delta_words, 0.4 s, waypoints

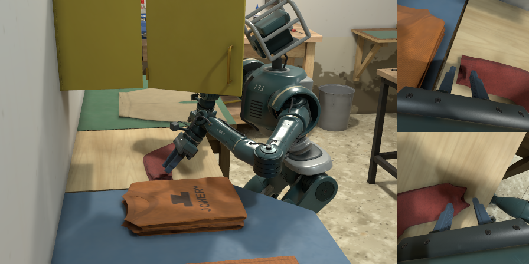R -2 766 1960, -25 94 23, 70 1 72, 43. L -99 755 1636, -62 77 -16, -23 1 97, 32. Base. Camera 1622, 0 36 93, 100 -1 0

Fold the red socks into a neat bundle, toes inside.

R left 25 up 8 near 4 tipnear 3 tipleft 3 open 20 L left 10 up 30 near 60 tipaway 4 open 9 B500500500
